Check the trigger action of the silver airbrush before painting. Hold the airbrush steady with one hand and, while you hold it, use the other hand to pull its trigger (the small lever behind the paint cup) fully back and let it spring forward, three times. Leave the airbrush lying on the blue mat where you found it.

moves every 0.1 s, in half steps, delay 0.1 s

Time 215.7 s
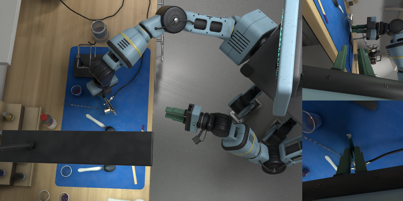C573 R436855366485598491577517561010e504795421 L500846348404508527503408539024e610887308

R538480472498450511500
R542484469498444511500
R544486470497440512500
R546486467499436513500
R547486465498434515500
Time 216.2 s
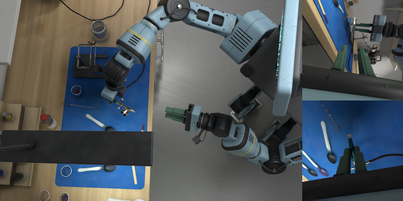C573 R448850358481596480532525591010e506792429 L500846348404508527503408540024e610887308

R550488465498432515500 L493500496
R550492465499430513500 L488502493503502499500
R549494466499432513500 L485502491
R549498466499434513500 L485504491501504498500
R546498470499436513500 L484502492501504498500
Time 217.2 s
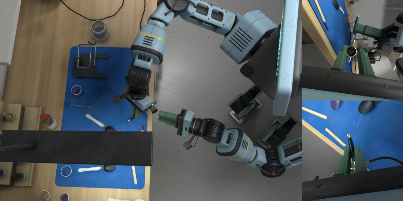C573 R471848341491591459426522564010e505796435 L492847344406509532504407537024e606882304

R516500489501482503500 L485502491503504499500
R504498498500494500500 L484502492
R500498500 L491502495
R500500500500500500500
hold
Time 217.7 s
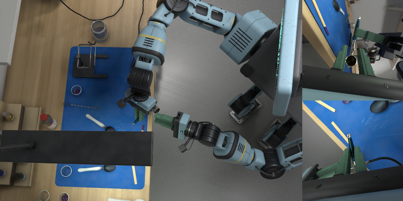C573 R473848340494591458421521557010e505796435 L489847343406509534504407536024e605880303

hold
L487502511503498499500
L477502519503496499496e483490520
L475500518e482486517
L479502508
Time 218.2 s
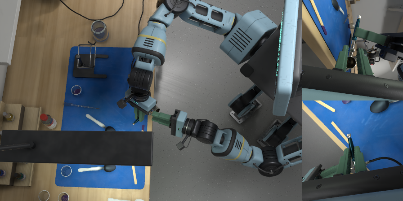C573 R473848340493591458421521557010e505796435 L485848345406509533503406535020e603878306

L485502505
L491500504
hold
hold
L500500500500500500487
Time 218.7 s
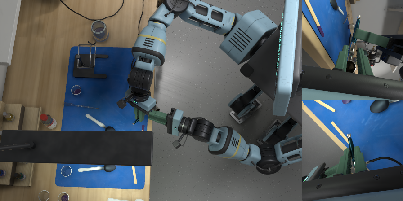C573 R473848340493591458421521557010e505796435 L483848346406509533503406535020e601877307

hold
hold
hold
L500500500501502498500
L498500499500514496496
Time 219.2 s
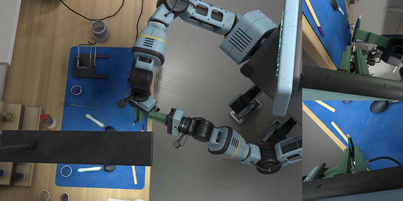C573 R473848340493591458421521557010e505796435 L483848346406509533503406534011e601877307

L496498495499526490500
L495498492500532488500
L494496494500534488500
L494496494500532488500
R501500503 L496494495500530488500
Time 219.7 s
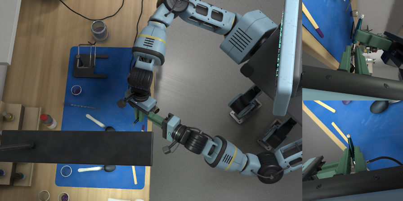C573 R473848340493590458421521557010e505796435 L482848346421519558503406535010e597862297

L498494496500522493500
L498494496499514497500
L498496496501506498500
hold
hold
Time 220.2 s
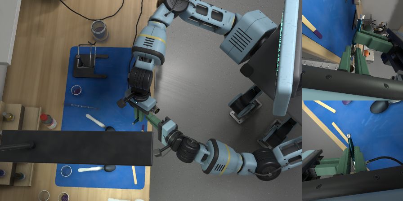C573 R473847340493590458421521557010e505796435 L481848345429523567503406535010e594857299

hold
L498496496
L494496494
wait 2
R503504502
hold
L498496496501498503510
hold
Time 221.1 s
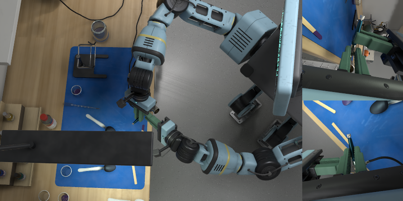C573 R473847340493590458421521558010e505796435 L481848345430523567503406535010e593856299

hold
hold
L500502500500498500500
L503504499500484504500
L504504500501470510500
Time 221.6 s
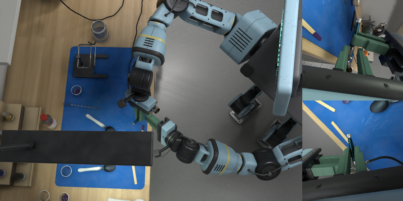C573 R473848340493591458421521557010e505796435 L480847345427522565503406535020e595858298

L508504502500466512500
L507502504500468512500
L508502507502470513500e516540508
L506504509502470513500e515554533
L506502506501474510500
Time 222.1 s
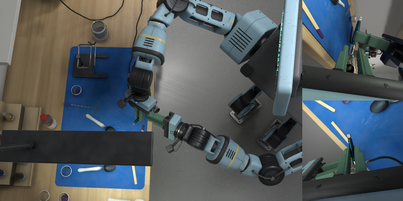C573 R473848340493591458421521557010e505796435 L483848346410512542504406535020e600870298

L502500501500484504500
hold
hold
L500500500500500500487
hold
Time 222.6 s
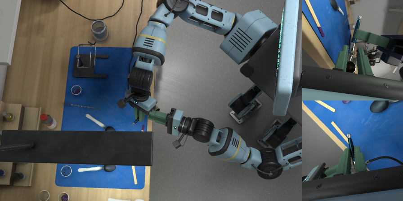C573 R473848340493591458421521557010e505796435 L483848346406509532503406535020e601874302

hold
hold
L500500500501506498500
L497498498501518494496
L494498494499526490500
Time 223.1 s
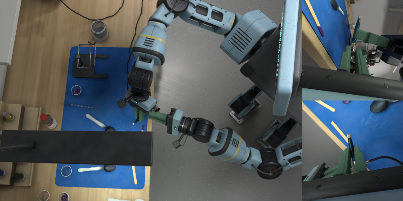C573 R473848340493591458421521557010e505796435 L483848347407510536503406534010e600870298

L494496491499528490500
L494496491499528490500e486446477
L492496490500530488500
L491494492500532488500
L494494494500524493500e479466515
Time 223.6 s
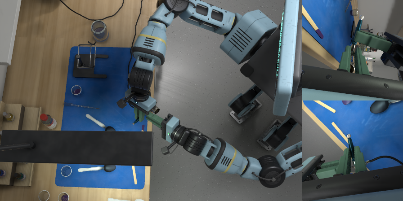C573 R473848340493590458421521558010e505796435 L481848345422520560502406535010e595856294

L496494495501514498510e488478509
L498494496
hold
L500502500499488502500
L503504499500474507500
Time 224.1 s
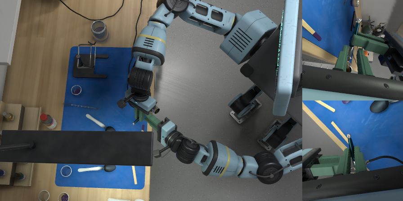C573 R473848340493591458421521557010e505796435 L480847345429521567504406534020e594853295

L506504501500470512500
L507504504501472510500e519514476
L506502506502476508500e513526494
L508502507501476510500
L506502506499476509500
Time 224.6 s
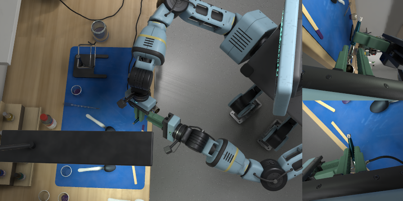C573 R473848340493591458421521557010e505796435 L482848346414515548503406534020e599857289

L504502505499476509500e510574557
L502502501500482507500
hold
hold
L500500500500498500487
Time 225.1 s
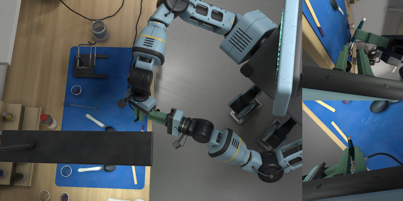C573 R473848340493591458421521557010e505796435 L483848346406509533504406534021e601871299

hold
hold
hold
L500498500500502500500
L498498499499512497496
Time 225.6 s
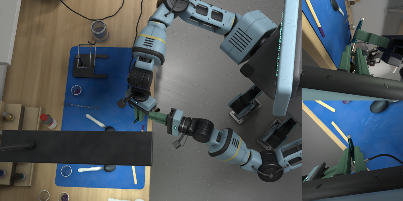C573 R473848340493591458421521557010e505796435 L483848346406509532503406535011e601872299

L497496498500522493500
L494496494501526491500
L494494491501524491500
L494494491500522493500
L492494490500524493500
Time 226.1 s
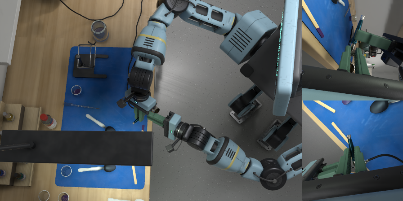C573 R473848340493590458421521558010e505796435 L482848346415516550503406534011e598855288

L492494490499528490500
L494492494501526491500
L496492495502518497500
L496494495503508499500
hold
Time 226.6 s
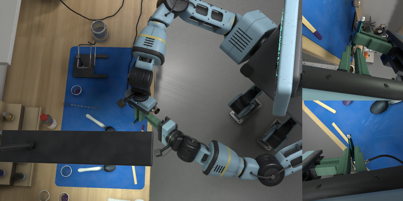C573 R473847340493590457421521558010e505796435 L481848345429522567503406535011e594851294

hold
L499496495501498503510
hold
hold
hold
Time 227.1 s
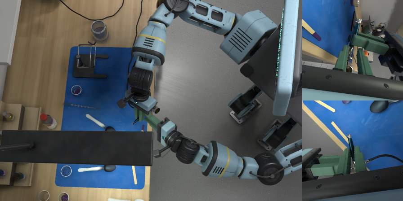C573 R473848340493591458421521557010e505796435 L480847345429522567504406534021e594851294

L501502498
L509500494e507496485
L518494485e513496471
L540482466500496500500e532500443
R497500501500502500500 L555470447499492502524e550500421
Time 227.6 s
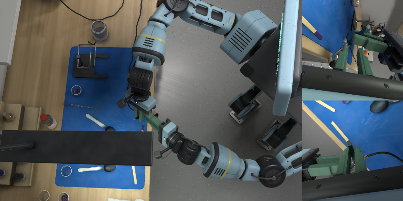C573 R473848340493591458421521557010e505796435 L483846342429521567503406534021e598851287

R490498505501512498500 L560454436500484504500
R479498515500526496500 L557446434500478507540
R469500521502538492500 L554440434501472510530
R465502523503544490500 L548442440501472510500e560472440
R458500526503552490500 L531462465502484508500e535490470
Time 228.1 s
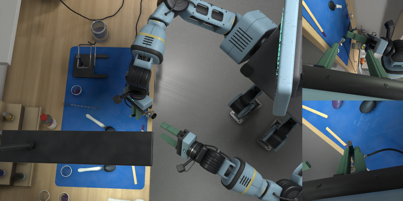C573 R468848343490592461436524573010e505795435 L499833325416516551503406535070e615844265

R456500530503558488500
R455500531504562486500
R454502533504564486500
R453504535504566486500
R451506534504568486500 L500500500
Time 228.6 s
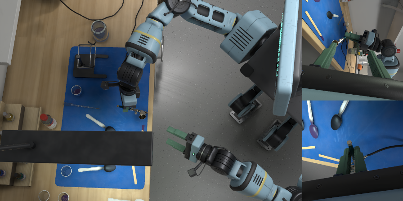C573 R456848352483595473489526596010e506792432 L501830322413514548504406534070e616844264

R451508534505570484500
R453510535505568484500
R455512536504566486500
R456514534503562488500
R459514529503558488500
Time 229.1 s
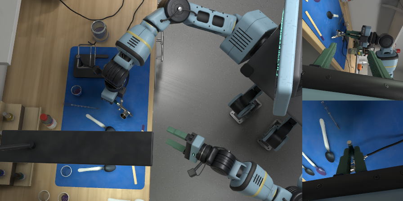C573 R445851360484598486547520586010e505792425 L501830322413514548504406534070e616844264

R462514528503552488500
R464520525502546489500
R468530523502538492500
R472538518502524497500
R477538514501512498500
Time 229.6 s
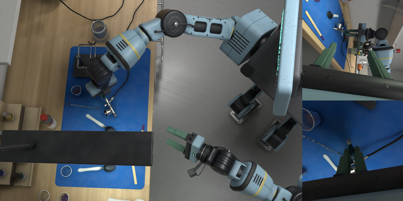C573 R434858368492600495584510553010e502800414 L501830322413514548504406534070e616844264

R488530509500506500500
R496520502
R500514500
R500512500
hold
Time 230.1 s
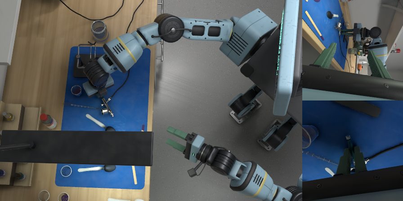C573 R431864370492600495586510550010e501803414 L501830322413514548504406534070e616844264

hold
hold
R500504500
R500506500501500498514
hold
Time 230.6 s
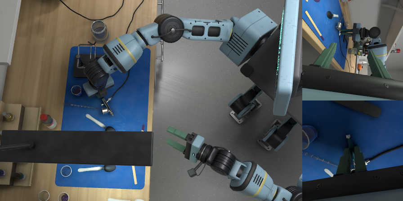C573 R431865370492600495586509550010e501803413 L501830322413514548504406534070e616844264

hold
hold
R502494501499500502500
R504476500
R509454501498500503516
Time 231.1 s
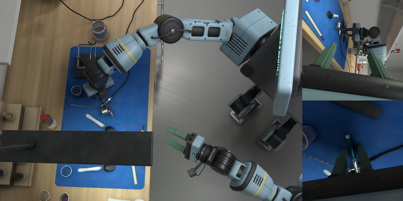C573 R432865370492600495586509550024e501802414 L501830322413514548504406534070e616844264

R522434499493500512500
R539424498488500521540
R550418495483500527530
R556418492482500529500
R559418491481500531500
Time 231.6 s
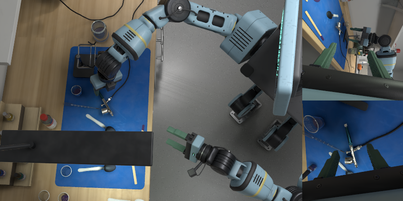C573 R441845369475596486583529548070e510787434 L501830322413514548504406534070e616844264

R555424491482500529500
R535454493490500517500
R512486496
R500502500
hold
